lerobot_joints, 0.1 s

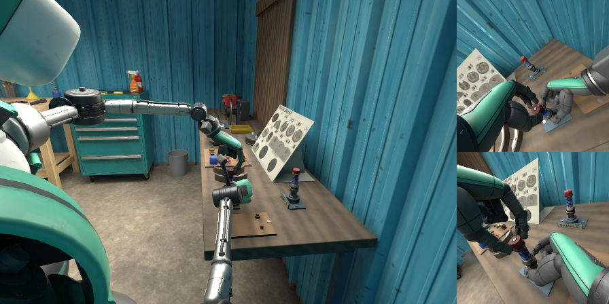R joints 47 2 -46 76 11 -39 88, 639 153 58, 22 82 -53, 97 -25 0, 14, tips 15 27 124, 16 66 125, 6 45 63, -10 43 56, -22 42 50. L joints 107 45 -100 83 94 -49 4, 641 159 133, 0 0 -100, -82 57 0, 19, tips 19 -29 125, 24 -65 126, 6 -61 125, -10 -43 56, -22 -42 51. Torso joints 208. Camera 124 -395 475, 63 69 -35, 74 -67 2
{"right_j1.pos": 47.5, "right_j2.pos": 1.9, "right_j3.pos": -46.1, "right_j4.pos": 76.5, "right_j5.pos": 11.4, "right_j6.pos": -38.6, "right_j7.pos": 87.7, "right_grip.pos": 15, "right_thumb_x.pos": 15.3, "right_thumb_y.pos": 26.7, "right_thumb_z.pos": 123.9, "right_index_x.pos": 16.3, "right_index_y.pos": 66.3, "right_index_z.pos": 124.9, "right_middle_x.pos": 6.3, "right_middle_y.pos": 44.9, "right_middle_z.pos": 62.9, "right_ring_x.pos": -9.9, "right_ring_y.pos": 43.0, "right_ring_z.pos": 55.8, "right_little_x.pos": -21.9, "right_little_y.pos": 42.0, "right_little_z.pos": 50.4, "left_j1.pos": 107.0, "left_j2.pos": 44.6, "left_j3.pos": -99.7, "left_j4.pos": 82.5, "left_j5.pos": 93.6, "left_j6.pos": -49.5, "left_j7.pos": 3.7, "left_grip.pos": 20, "left_thumb_x.pos": 19.3, "left_thumb_y.pos": -28.7, "left_thumb_z.pos": 124.9, "left_index_x.pos": 24.2, "left_index_y.pos": -65.1, "left_index_z.pos": 125.8, "left_middle_x.pos": 5.6, "left_middle_y.pos": -61.1, "left_middle_z.pos": 125.0, "left_ring_x.pos": -10.1, "left_ring_y.pos": -43.4, "left_ring_z.pos": 55.8, "left_little_x.pos": -21.8, "left_little_y.pos": -41.6, "left_little_z.pos": 50.8, "t1.pos": 208.3}

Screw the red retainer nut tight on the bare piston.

{"right_j1.pos": 47.5, "right_j2.pos": 2.0, "right_j3.pos": -46.2, "right_j4.pos": 76.4, "right_j5.pos": 11.6, "right_j6.pos": -38.5, "right_j7.pos": 87.6, "right_grip.pos": 0, "right_thumb_x.pos": 17.0, "right_thumb_y.pos": 48.3, "right_thumb_z.pos": 117.0, "right_index_x.pos": 18.9, "right_index_y.pos": 46.2, "right_index_z.pos": 118.7, "right_middle_x.pos": 6.3, "right_middle_y.pos": 45.0, "right_middle_z.pos": 62.8, "right_ring_x.pos": -10.2, "right_ring_y.pos": 42.4, "right_ring_z.pos": 56.2, "right_little_x.pos": -21.4, "right_little_y.pos": 41.5, "right_little_z.pos": 50.7, "left_j1.pos": 107.1, "left_j2.pos": 44.5, "left_j3.pos": -99.6, "left_j4.pos": 82.4, "left_j5.pos": 93.8, "left_j6.pos": -49.7, "left_j7.pos": 3.5, "left_grip.pos": 32, "left_thumb_x.pos": 17.3, "left_thumb_y.pos": -22.7, "left_thumb_z.pos": 124.9, "left_index_x.pos": 24.2, "left_index_y.pos": -71.1, "left_index_z.pos": 125.8, "left_middle_x.pos": 5.6, "left_middle_y.pos": -71.1, "left_middle_z.pos": 125.0, "left_ring_x.pos": -10.1, "left_ring_y.pos": -41.4, "left_ring_z.pos": 58.8, "left_little_x.pos": -21.8, "left_little_y.pos": -40.6, "left_little_z.pos": 53.8, "t1.pos": 208.3}
